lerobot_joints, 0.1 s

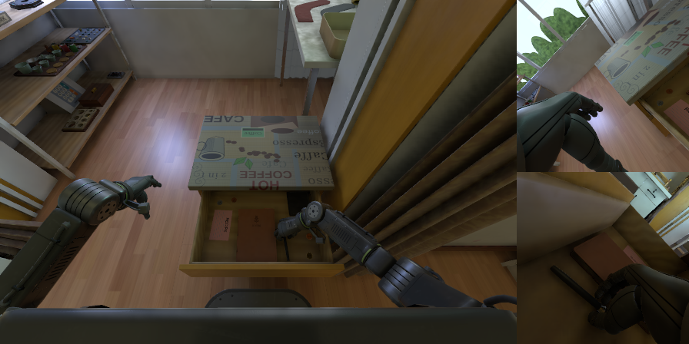R joints 16 23 -45 66 72 -57 -88, 380 -104 401, 0 1 -100, -10 100 1, 20, tips 14 23 104, 20 56 105, 5 55 105, -8 34 56, -18 33 50. L joints -15 47 3 133 30 -74 30, 400 301 673, 0 0 -100, -100 0 0, 81, tips 13 11 103, 18 -89 104, 3 -89 105, -10 -90 102, -24 -88 85. Torso joints 533. Base. Head 0 54. Camera 124 1 1193, 58 0 -81, 0 -100 0
{"right_j1.pos": 16.3, "right_j2.pos": 22.9, "right_j3.pos": -44.9, "right_j4.pos": 66.4, "right_j5.pos": 72.3, "right_j6.pos": -56.9, "right_j7.pos": -87.5, "right_grip.pos": 24, "right_thumb_x.pos": 13.7, "right_thumb_y.pos": 23.2, "right_thumb_z.pos": 104.3, "right_index_x.pos": 20.0, "right_index_y.pos": 55.6, "right_index_z.pos": 105.2, "right_middle_x.pos": 5.0, "right_middle_y.pos": 55.5, "right_middle_z.pos": 104.8, "right_ring_x.pos": -8.2, "right_ring_y.pos": 33.8, "right_ring_z.pos": 55.5, "right_little_x.pos": -18.0, "right_little_y.pos": 33.2, "right_little_z.pos": 50.1, "left_j1.pos": -15.0, "left_j2.pos": 47.1, "left_j3.pos": 2.8, "left_j4.pos": 133.2, "left_j5.pos": 30.4, "left_j6.pos": -74.3, "left_j7.pos": 29.9, "left_grip.pos": 100, "left_thumb_x.pos": 12.5, "left_thumb_y.pos": 10.7, "left_thumb_z.pos": 103.1, "left_index_x.pos": 18.1, "left_index_y.pos": -89.0, "left_index_z.pos": 104.3, "left_middle_x.pos": 3.2, "left_middle_y.pos": -89.5, "left_middle_z.pos": 105.2, "left_ring_x.pos": -10.3, "left_ring_y.pos": -90.1, "left_ring_z.pos": 102.0, "left_little_x.pos": -24.0, "left_little_y.pos": -88.3, "left_little_z.pos": 85.4, "t1.pos": 533.3, "forward.pos": 0.0, "left.pos": 0.0, "turn_left.pos": 0.0, "pan.pos": -0.1, "tilt.pos": 54.4}

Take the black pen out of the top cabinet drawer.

{"right_j1.pos": 16.3, "right_j2.pos": 22.3, "right_j3.pos": -44.9, "right_j4.pos": 64.9, "right_j5.pos": 72.4, "right_j6.pos": -56.4, "right_j7.pos": -88.6, "right_grip.pos": 25, "right_thumb_x.pos": 11.8, "right_thumb_y.pos": 23.2, "right_thumb_z.pos": 104.1, "right_index_x.pos": 20.3, "right_index_y.pos": 55.8, "right_index_z.pos": 104.9, "right_middle_x.pos": 5.0, "right_middle_y.pos": 55.6, "right_middle_z.pos": 104.8, "right_ring_x.pos": -8.2, "right_ring_y.pos": 33.8, "right_ring_z.pos": 55.0, "right_little_x.pos": -17.9, "right_little_y.pos": 33.2, "right_little_z.pos": 50.1, "left_j1.pos": -14.7, "left_j2.pos": 47.2, "left_j3.pos": 2.6, "left_j4.pos": 133.1, "left_j5.pos": 30.5, "left_j6.pos": -74.5, "left_j7.pos": 29.9, "left_grip.pos": 100, "left_thumb_x.pos": 12.6, "left_thumb_y.pos": 10.6, "left_thumb_z.pos": 103.1, "left_index_x.pos": 18.0, "left_index_y.pos": -89.2, "left_index_z.pos": 104.3, "left_middle_x.pos": 3.1, "left_middle_y.pos": -89.7, "left_middle_z.pos": 105.1, "left_ring_x.pos": -10.3, "left_ring_y.pos": -90.3, "left_ring_z.pos": 101.9, "left_little_x.pos": -23.9, "left_little_y.pos": -88.6, "left_little_z.pos": 85.9, "t1.pos": 532.5, "forward.pos": -0.1, "left.pos": -0.1, "turn_left.pos": 0.0, "pan.pos": -0.2, "tilt.pos": 54.4}
